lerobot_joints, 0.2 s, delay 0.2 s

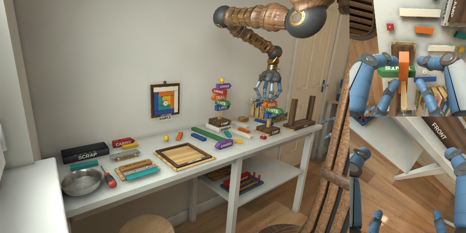R joints 60 -17 14 116 43 -92 14, 324 -543 819, 63 9 -77, 13 -99 -1, 195, tips 0 -110 179, 109 0 179, 0 109 179, -109 0 179. L joints 11 102 -112 114 87 -65 -20, 524 -91 1073, 8 -1 -100, 52 85 4, 62, tips 0 41 179, 40 -1 178, 0 -41 179, -40 1 179. Torso joints 474. Base. Camera -489 990 1309, 89 -37 -26, -39 -92 1
{"right_j1.pos": 60.0, "right_j2.pos": -16.6, "right_j3.pos": 14.4, "right_j4.pos": 115.5, "right_j5.pos": 43.3, "right_j6.pos": -91.6, "right_j7.pos": 13.8, "right_grip.pos": 100, "right_thumb_x.pos": 0.0, "right_thumb_y.pos": -109.6, "right_thumb_z.pos": 178.9, "right_index_x.pos": 109.4, "right_index_y.pos": 0.0, "right_index_z.pos": 179.0, "right_middle_x.pos": 0.0, "right_middle_y.pos": 109.4, "right_middle_z.pos": 179.0, "right_ring_x.pos": -109.4, "right_ring_y.pos": 0.0, "right_ring_z.pos": 179.0, "left_j1.pos": 11.5, "left_j2.pos": 102.1, "left_j3.pos": -112.3, "left_j4.pos": 114.2, "left_j5.pos": 87.0, "left_j6.pos": -65.1, "left_j7.pos": -19.6, "left_grip.pos": 32, "left_thumb_x.pos": 0.0, "left_thumb_y.pos": 40.7, "left_thumb_z.pos": 178.6, "left_index_x.pos": 40.0, "left_index_y.pos": -0.5, "left_index_z.pos": 178.4, "left_middle_x.pos": 0.4, "left_middle_y.pos": -40.5, "left_middle_z.pos": 178.6, "left_ring_x.pos": -39.9, "left_ring_y.pos": 0.6, "left_ring_z.pos": 178.6, "t1.pos": 474.0, "forward.pos": 0.0, "left.pos": 0.0, "turn_left.pos": 0.0}

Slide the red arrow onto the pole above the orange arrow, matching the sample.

{"right_j1.pos": 60.0, "right_j2.pos": -16.6, "right_j3.pos": 14.4, "right_j4.pos": 115.6, "right_j5.pos": 43.2, "right_j6.pos": -91.7, "right_j7.pos": 13.9, "right_grip.pos": 100, "right_thumb_x.pos": 0.0, "right_thumb_y.pos": -109.6, "right_thumb_z.pos": 178.9, "right_index_x.pos": 109.4, "right_index_y.pos": 0.0, "right_index_z.pos": 179.0, "right_middle_x.pos": 0.0, "right_middle_y.pos": 109.4, "right_middle_z.pos": 179.0, "right_ring_x.pos": -109.4, "right_ring_y.pos": 0.0, "right_ring_z.pos": 179.0, "left_j1.pos": 22.3, "left_j2.pos": 105.1, "left_j3.pos": -114.7, "left_j4.pos": 122.5, "left_j5.pos": 81.2, "left_j6.pos": -63.1, "left_j7.pos": -11.0, "left_grip.pos": 32, "left_thumb_x.pos": 0.0, "left_thumb_y.pos": 40.8, "left_thumb_z.pos": 178.7, "left_index_x.pos": 40.9, "left_index_y.pos": -0.7, "left_index_z.pos": 178.5, "left_middle_x.pos": 0.3, "left_middle_y.pos": -40.7, "left_middle_z.pos": 178.6, "left_ring_x.pos": -40.3, "left_ring_y.pos": 1.0, "left_ring_z.pos": 178.6, "t1.pos": 473.1, "forward.pos": -0.1, "left.pos": 0.1, "turn_left.pos": 0.0}
